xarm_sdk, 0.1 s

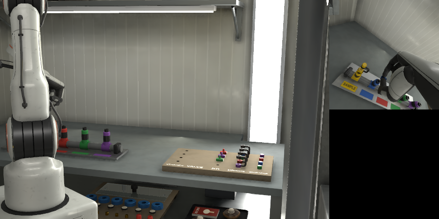R 359 489 132, 0 0 -100, 89 45 0, 1, tips 25 50 155, 27 79 157, 9 64 89, -14 61 79, -31 60 72. Base. Camera -445 -993 472, 69 70 -19, 71 -70 1
arm.set_servo_cartesian([358.9, 489.2, 132.3, 179.9, 0.2, 116.5])
arm.set_gripper_position(5)
arm.move_thumb(25.2, 49.8, 155.2)
arm.move_index(26.6, 79.2, 157.1)
arm.move_middle(9.0, 64.4, 88.8)
arm.move_ring(-14.2, 61.1, 79.3)
arm.move_little(-31.1, 59.6, 72.0)
base.move(0.0, 0.0, 0.0)

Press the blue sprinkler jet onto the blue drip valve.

arm.set_servo_cartesian([357.7, 490.2, 128.5, 180.0, 0.2, 116.7])
arm.set_gripper_position(1)
arm.move_thumb(26.6, 59.4, 150.6)
arm.move_index(27.9, 70.5, 152.6)
arm.move_middle(9.1, 64.4, 88.7)
arm.move_ring(-14.6, 60.8, 79.3)
arm.move_little(-30.3, 59.2, 72.4)
base.move(-0.2, 0.0, 0.0)
